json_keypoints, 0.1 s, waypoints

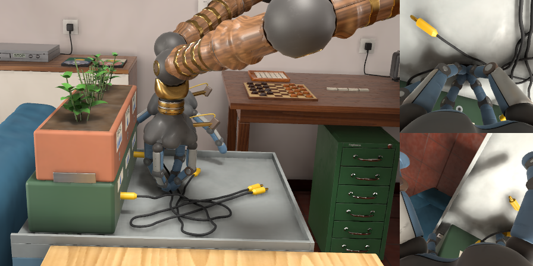R 748 -50 37, -2 -17 -98, 10 98 -17, 195, tips 0 -136 159, 137 0 162, 0 137 162, -139 -1 161. L 721 151 17, 2 -4 -100, -96 29 -3, 3, tips 0 11 176, 11 0 177, -1 -12 177, -10 0 176. Camera 494 1308 510, 13 -95 -30, -99 -14 3
{"right": {"points": [749.5, -29.4, 155.6, 737.1, -155.6, 56.0, 758.0, 55.5, 18.8], "thumb": [0.0, -136.3, 158.9], "index": [136.6, 0.1, 162.4], "middle": [0.2, 136.8, 162.2], "ring": [-139.2, -0.9, 161.0]}, "left": {"points": [718.3, 155.5, 136.4, 709.3, 154.6, 16.2, 731.7, 147.8, 16.8], "thumb": [0.0, 11.5, 176.4], "index": [11.3, 0.4, 176.9], "middle": [-0.8, -11.6, 176.7], "ring": [-10.5, 0.2, 176.4]}}

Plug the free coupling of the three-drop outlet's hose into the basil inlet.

{"right": {"points": [749.5, -28.7, 149.6, 737.8, -155.2, 50.4, 756.7, 56.0, 12.5], "thumb": [0.0, -136.3, 159.0], "index": [137.9, 0.1, 161.3], "middle": [0.2, 137.9, 161.4], "ring": [-138.7, -0.2, 161.1]}, "left": {"points": [716.5, 158.7, 137.5, 697.4, 157.8, 16.4, 745.2, 143.3, 19.3], "thumb": [0.0, 26.0, 179.2], "index": [26.1, 0.4, 179.5], "middle": [0.4, -25.4, 179.4], "ring": [-25.7, 0.4, 179.0]}}
